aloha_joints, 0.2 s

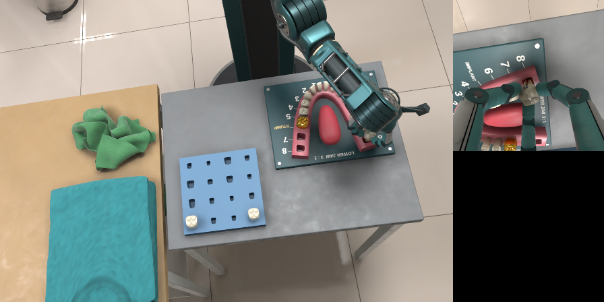R joints -31 31 62 36 -110 70, 423 279 83, 1 -1 -100, 86 -52 2, 24, tips 0 -20 152, 18 10 152, -17 10 152. Torso joints 774. Base. Camera 868 64 1110, -36 -13 -92, -3 99 -12
[-0.549, 0.542, 1.090, 0.635, -1.916, 1.224, 0.16, 0.000, -0.020, 0.152, 0.018, 0.010, 0.152, -0.017, 0.010, 0.152, 0.774, 0.000, 0.000, 0.000]

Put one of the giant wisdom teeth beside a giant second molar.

[-0.549, 0.548, 1.024, 0.624, -1.871, 1.186, 0.06, 0.000, -0.013, 0.149, 0.007, 0.004, 0.147, -0.008, 0.004, 0.147, 0.774, 0.000, 0.000, 0.000]
